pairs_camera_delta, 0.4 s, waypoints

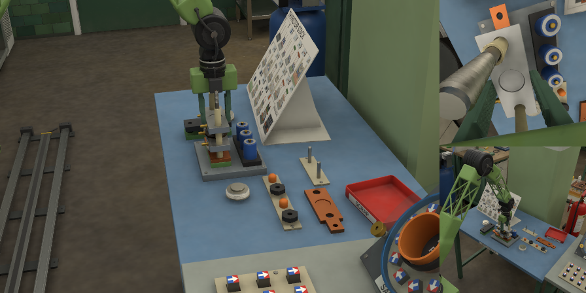R -10 -67 1573, 5 88 47, 99 -11 11, 52. Base. Camera 793, -5 -89 -46

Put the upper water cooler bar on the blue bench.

position x=-9 y=-126 z=-77 rotation rx=+0.0 ry=+0.1 rz=+0.0 grip=-10 | base forward=+0 left=+0 turn_left=+0.0
